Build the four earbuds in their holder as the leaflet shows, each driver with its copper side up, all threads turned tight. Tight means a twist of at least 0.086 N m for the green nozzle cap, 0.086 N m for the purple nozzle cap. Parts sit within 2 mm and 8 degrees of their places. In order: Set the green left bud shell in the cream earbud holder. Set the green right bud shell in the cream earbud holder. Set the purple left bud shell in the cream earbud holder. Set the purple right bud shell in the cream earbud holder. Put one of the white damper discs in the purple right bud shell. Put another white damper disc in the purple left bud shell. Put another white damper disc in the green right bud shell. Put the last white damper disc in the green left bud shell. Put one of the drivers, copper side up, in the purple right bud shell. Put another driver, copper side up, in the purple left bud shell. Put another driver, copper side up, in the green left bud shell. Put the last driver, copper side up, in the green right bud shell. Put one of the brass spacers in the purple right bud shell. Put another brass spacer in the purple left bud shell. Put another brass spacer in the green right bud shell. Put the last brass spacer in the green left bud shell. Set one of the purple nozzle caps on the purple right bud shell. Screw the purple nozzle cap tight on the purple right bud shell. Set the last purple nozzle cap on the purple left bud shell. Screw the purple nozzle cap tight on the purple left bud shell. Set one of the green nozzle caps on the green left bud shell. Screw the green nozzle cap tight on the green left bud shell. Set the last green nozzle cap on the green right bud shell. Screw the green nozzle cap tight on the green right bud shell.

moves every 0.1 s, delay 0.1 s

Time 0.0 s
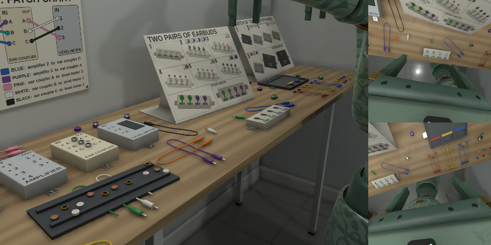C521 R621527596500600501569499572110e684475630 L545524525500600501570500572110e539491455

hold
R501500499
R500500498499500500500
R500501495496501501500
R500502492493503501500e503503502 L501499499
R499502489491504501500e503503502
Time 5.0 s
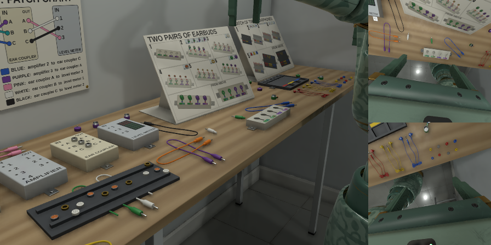C521 R686556634500600500569500572110e755509613 L545524525500600501570500572110e539490455

R494506507500486500460 L499506491500500500460
R487512515500471500460 L498513481500500500460
R484514518500465500460 L497519474500500500460
R483514518500463500460 L497523469500500500476
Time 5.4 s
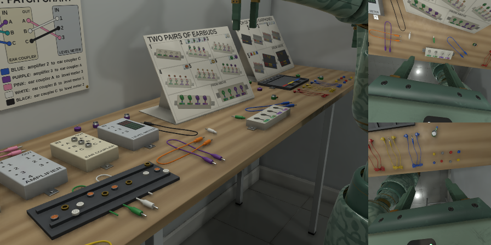C521 R682559638500600499547500588070e752509616 L545528519500600501570500572068e540493451

R484514518501463501460 L497525464
R484514519501463501460 L497527461
R483514519501463501460 L496528460
R483515519501463501483 L496528460499500500500
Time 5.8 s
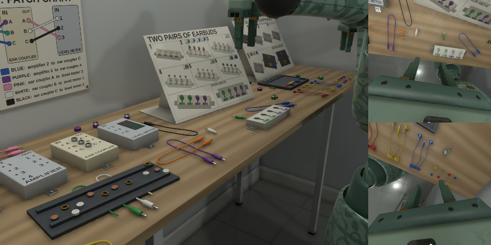C521 R675566646501600499492501600032e745509623 L543540504499600501570499572050e545501435

R484515519501463501500 L497528461
R484515519501464501500 L497526463
R483515519501464501500 L497523468499500499500
R483516518501463501500 L497518474
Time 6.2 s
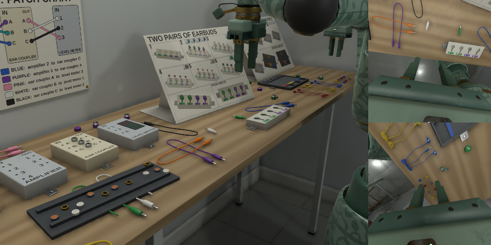C521 R668573655501600499441501581029e736510628 L541552487500600501570500572050e557508419

R485518517501463501500 L498510485
R488521515501463501500
R491524512502463501500 L501500500
R493525508501466501500e490507504
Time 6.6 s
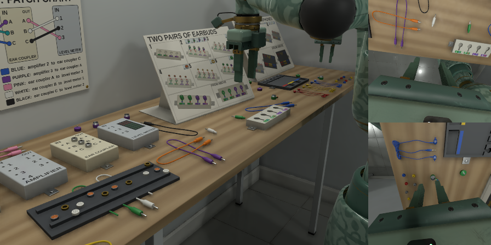C521 R662582661501600499407502537029e728513632 L540556482500600500570500572050e563510414

R496524504501476501500e492506503
R498521502501487501500e496506501
R500513500
hold
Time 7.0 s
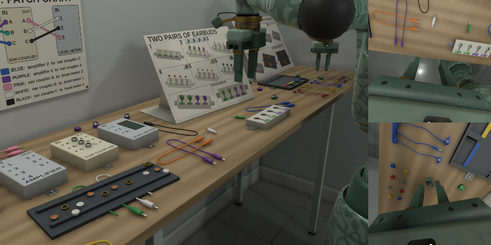C521 R661592663501600499400501507029e724517634 L540556482500600500570500572050e562510414

hold
hold
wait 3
R501503500500499500500
R502507501
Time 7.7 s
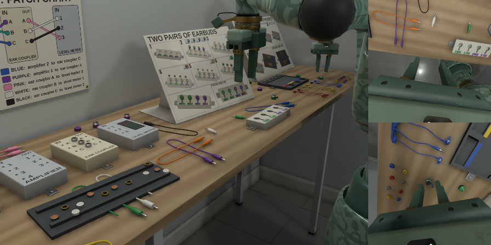C521 R661592663501600500400501507029e724517634 L540556482500600500570500572050e562510414

R502509502
R503509502
hold
R500501500501500501500
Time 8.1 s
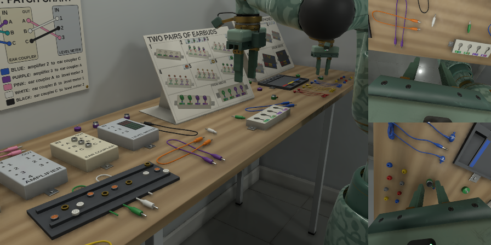C521 R662596664501600499400501506029e724518634 L540556482500600500570500572050e562510414

hold
R501500499500500500496
hold
R500500500
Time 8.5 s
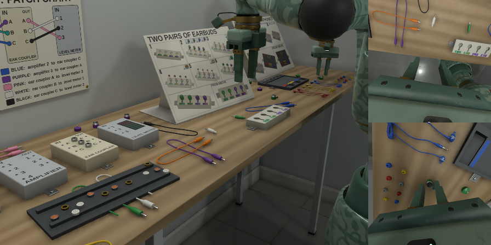C521 R662596664500600500400500506025e724518634 L540556482500600500570500572050e562510414

R500503500
R500507500
hold
hold
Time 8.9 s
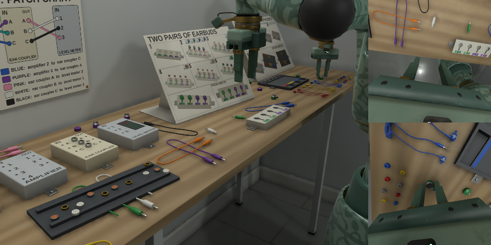C521 R662598664500600500400500506025e724519634 L540556482500600500570500572050e562510414

hold
R500500500500500500494
R500500500
hold
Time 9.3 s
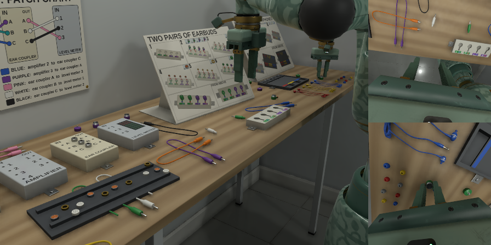C521 R662598664500600500400500506019e723519634 L540556482500600500570500572050e562510414

hold
R501499499500500500493
hold
R500500500
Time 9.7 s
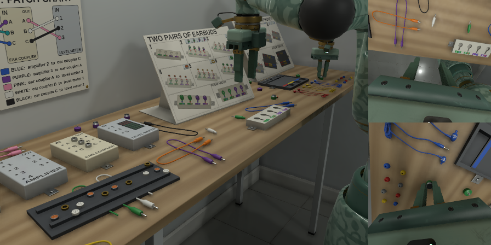C521 R662598664500600500400500506016e723519634 L540556482500600500570500572050e562510414

hold
R500499500500500500495
hold
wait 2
R500488500500503500500
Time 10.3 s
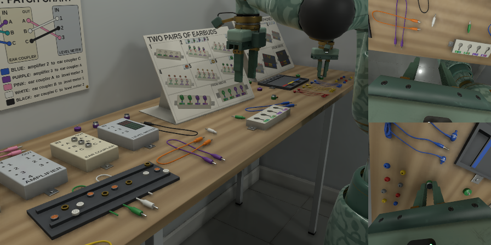C521 R662598664500600500400500506016e723519634 L540556482500600500570500572050e562510414

R500475499500507500500
R499465495500513500500
R495461489500519500500
R487466477499523499500
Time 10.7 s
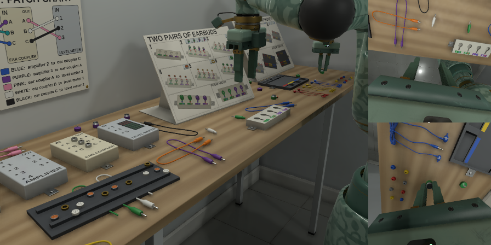C521 R662589663500600500402500517016e726516633 L540556482500600500570500572050e562510414

R480475465498525499500
R475485458499525499500
R474491455499525499500e484495506
R474493453499525500500e479493507
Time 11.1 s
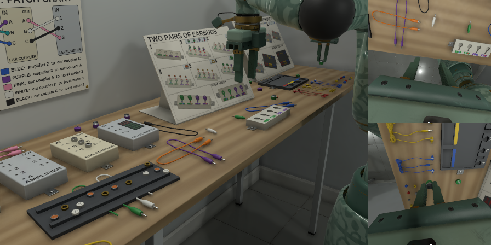C521 R653577650500600501414500552016e724513634 L540556482500600500570500572050e562510414

R474493454499525500500
R477494460499522500500
R480495466499518500500
R485496472499515500500
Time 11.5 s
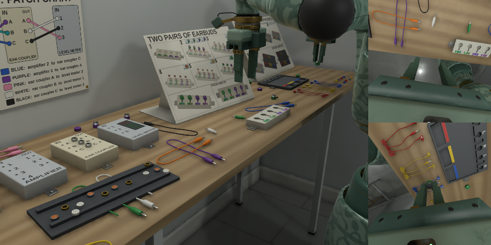C521 R642574631500600501438499579016e714510637 L540556482500600500570500572050e562510414

R489497479499512500500
R494498488499506500500
R498499496
hold
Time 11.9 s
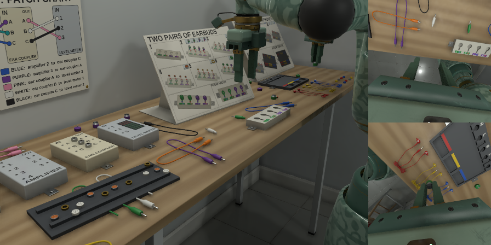C521 R637573622500600500453500588016e707509638 L540556482500600500570500572050e562510414

hold
B500502500
B499507498
B499514495
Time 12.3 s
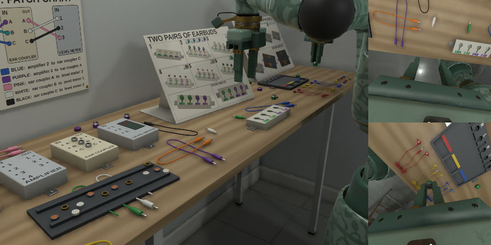C521 R636573622500600500453500588016e707509637 L539556482500600500570500571050e561510413

B499522493
B498529491
B497535489
B497540488
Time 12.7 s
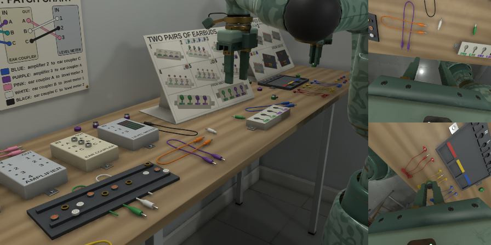C521 R632573614500600500455500589016e704509630 L532556477500600500571500570050e554510409

B497545486
B496549485
B496551484
B497553483
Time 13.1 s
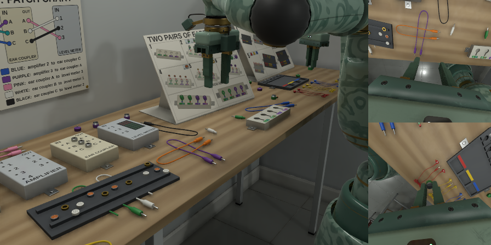C521 R624573600500600500459500591016e696509614 L518556467500600500574500567050e538510399

B497554483
B496553484
B496551485
B497548485
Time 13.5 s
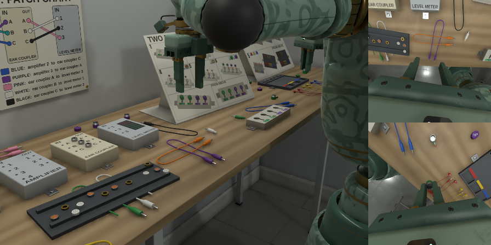C521 R614573585500600500463500593016e687509595 L501556457500600500578500563050e518510388

B497543486
B497538488
R501500500 B497533490
B498527492
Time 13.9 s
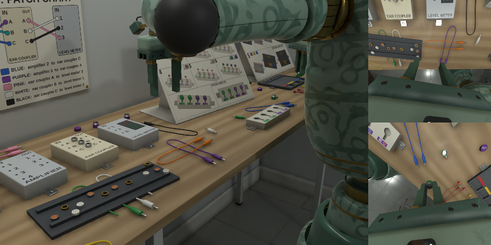C521 R605573573500600500467500594016e678509579 L488556450500600500580500560050e501510379

B499520494
B499512497
hold
hold
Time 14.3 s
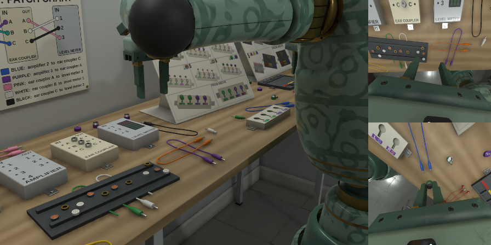C521 R601573568500600500469500595016e673509572 L482556447501600500581500559050e492510375

hold
hold
hold
hold
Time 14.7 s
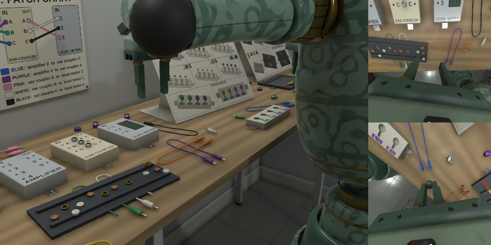C521 R601573568500600500469500595016e674509572 L482556447500600500581500559050e492510375

R499500498500501500500
R493500490500506500500
R485501480500513500500
R477501471500519500500
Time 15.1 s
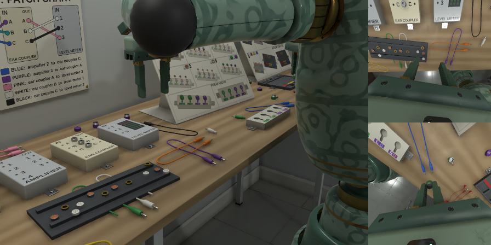C521 R599574565500600500475500597016e672509572 L482556447500600500581500559050e493510376

R472502466499523499500
R469502461499526499500
R468502458499527500500
R467502458499528500500
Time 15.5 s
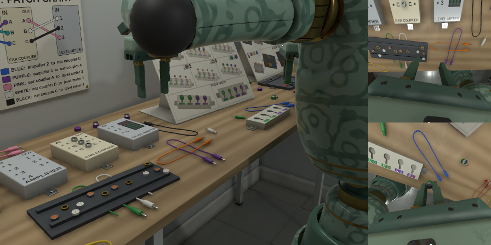C521 R586575550501600500511499599016e655506575 L482556447500600500581500559050e493510376

R467502458499528500500
R466502458500528500500
R466502458500529500500
R466504457499529500500
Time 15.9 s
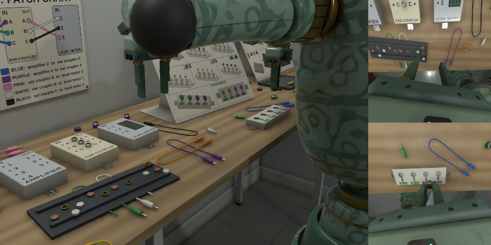C521 R571576532501600501551499586016e631502573 L482556447500600500581500559050e493510376

R468507459499528501500
R475516468499525501500e463508481
R483524479499521501500e475516486
R491526490500513501500e485518492
